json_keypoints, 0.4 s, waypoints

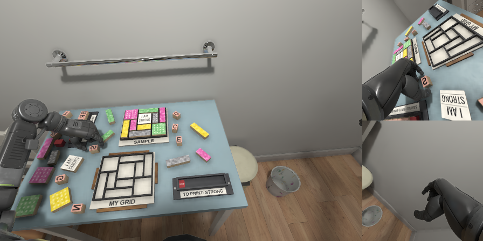R 611 -487 115, 36 -15 -92, 83 51 24, 34, tips 15 13 125, 15 80 125, 6 43 74, -10 40 66, -22 39 60. L 358 453 33, -1 1 -100, -48 88 1, 29, tips 15 -16 124, 15 -77 125, 6 -44 74, -10 -41 66, -21 -39 60. Base. Camera 103 22 587, 63 19 -75, 27 -96 -2
{"right": {"points": [568.2, -469.8, 226.1, 589.0, -501.1, 109.0, 633.5, -473.7, 121.9], "thumb": [15.2, 13.0, 124.6], "index": [15.2, 80.3, 125.4], "middle": [6.2, 43.4, 74.5], "ring": [-10.0, 40.0, 66.0], "little": [-21.5, 39.1, 59.6]}, "left": {"points": [358.3, 451.5, 152.7, 345.8, 473.9, 33.0, 369.3, 431.2, 32.4], "thumb": [14.9, -16.4, 124.2], "index": [15.0, -76.7, 125.2], "middle": [6.3, -43.6, 73.6], "ring": [-9.9, -40.8, 65.9], "little": [-21.4, -38.5, 59.6]}, "base": [0.0, 0.0, 0.000]}

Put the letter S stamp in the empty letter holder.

{"right": {"points": [568.1, -470.0, 225.5, 588.8, -501.4, 108.3, 633.5, -473.9, 121.3], "index": [15.4, 80.7, 125.4], "middle": [6.2, 44.2, 74.6], "ring": [-10.2, 40.1, 66.1], "little": [-20.8, 38.9, 59.5]}, "left": {"points": [357.9, 451.9, 146.7, 346.5, 472.7, 26.9, 368.6, 432.4, 26.6], "thumb": [14.5, -17.4, 124.9], "index": [14.6, -75.8, 125.7], "middle": [6.3, -43.5, 74.6], "ring": [-10.0, -40.1, 65.5], "little": [-21.2, -38.3, 59.7]}, "base": [-0.2, 0.2, 0.000]}
